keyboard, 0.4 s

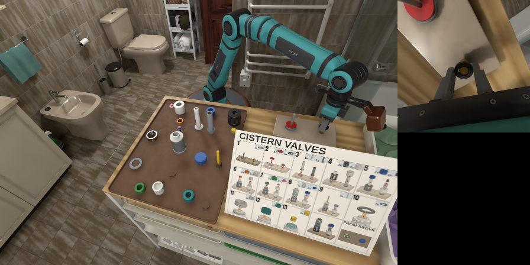R 430 670 587, 0 100 0, 67 0 75, 32. Base. Camera 737, -8 74 66, 99 11 0

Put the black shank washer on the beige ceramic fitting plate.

> f9 x11
